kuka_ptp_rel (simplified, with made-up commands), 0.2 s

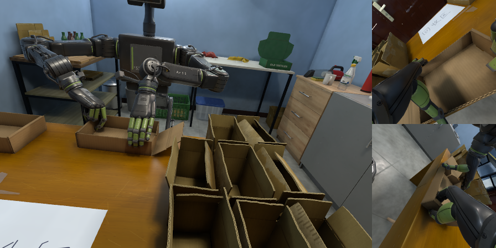R joints 88 44 -91 93 106 -52 -49, 521 -109 22, 22 0 -97, 3 100 1, 5, tips 16 40 123, 23 60 124, 6 60 125, -10 44 56, -22 42 51. L joints 82 26 -78 93 52 -83 64, 564 65 36, -4 0 -100, -100 2 4, 96, tips 15 37 106, 21 -128 108, 4 -131 109, -13 -131 104, -30 -124 85. Torso joints 235. Base. Camera 1134 190 384, -89 5 -46, 0 99 11

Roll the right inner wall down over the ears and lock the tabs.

R: PTP_REL {A1 -5.01, A2 2.07, A3 4.54, A4 -2.05, A5 7.67, A6 1.33, A7 -7.65}
R: GRIP(0.0)
R: SET_thumb({thumb_x -0.1, thumb_y -1.4, thumb_z 0.8})
R: SET_middle({middle_x 0.2, middle_y -1.0, middle_z -0.1})
L: SET_index({index_x 0.5, index_y -1.0, index_z -0.7})
